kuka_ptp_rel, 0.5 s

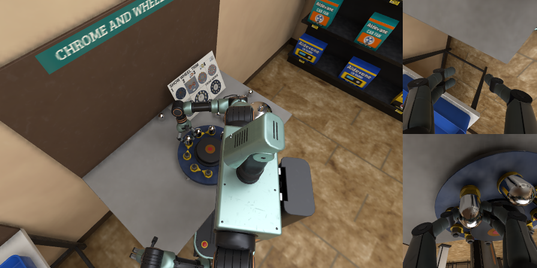R joints -12 47 99 62 -95 146, 313 -397 100, -23 26 -94, -76 -65 0, 36, tips 0 -27 145, 12 27 147, -12 26 146. L joints -12 5 127 4 -94 -12, 413 250 161, 34 0 -94, -91 25 -33, 52, tips 0 35 146, 12 -34 146, -12 -34 146. Torso joints 847. Base. Camera 161 240 1292, 6 -50 -87, -99 -12 0

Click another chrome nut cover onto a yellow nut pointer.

R: PTP_REL {A1 1.02, A2 -4.74, A3 -4.36, A4 -5.32, A5 0.98, A6 -4.28}
R: GRIP(21.4)
L: PTP_REL {A1 0.18, A2 -0.29, A3 -0.15, A4 -0.27, A5 -0.09, A6 -0.20}
L: GRIP(52.7)
